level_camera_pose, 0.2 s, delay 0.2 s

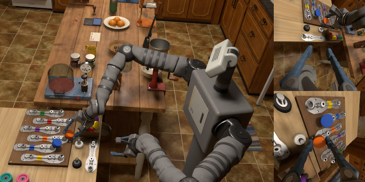R -244 1328 1174, -57 82 0, -82 -57 6, 46. L 9 1224 1010, -52 70 48, 27 -40 87, 53. Camera 1346, 6 65 76, 100 -9 0
R439832544443582500418443506046 L502806502448570548527460587053

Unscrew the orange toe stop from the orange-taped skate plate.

R439831544442582499462474589061
